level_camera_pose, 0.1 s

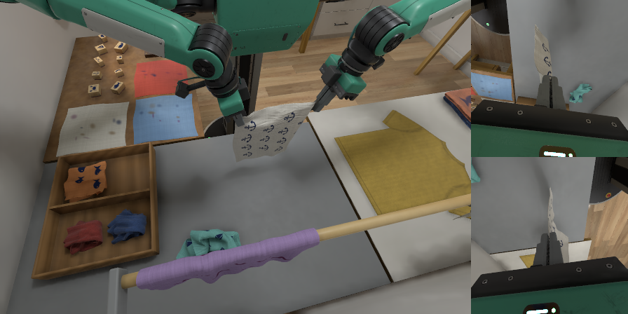R 23 438 383, 30 95 7, -23 0 97, 2. L 239 437 438, -30 95 -7, 24 0 -97, 2. Base. Camera 719, 2 85 52, 100 -3 0
R506609346530595507477500597002 L560609360470595493524500403002 B500500500

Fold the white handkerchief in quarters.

R504612351530595507477500597000 L558612365470595493524500403000
